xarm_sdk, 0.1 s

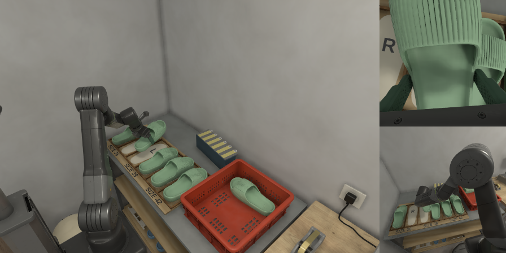R 491 397 159, 37 9 -93, 26 -97 1, 90. Base. Camera -20 -688 1034, 51 65 -56, 78 -63 -3
arm.set_servo_cartesian([491.3, 396.7, 159.4, 179.5, -22.2, 15.3])
arm.set_gripper_position(697)
base.move(0.0, 0.0, 0.0)

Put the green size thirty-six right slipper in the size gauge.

arm.set_servo_cartesian([481.1, 448.0, 155.4, 179.8, -22.5, 9.7])
arm.set_gripper_position(621)
base.move(-0.1, 0.0, 0.0)
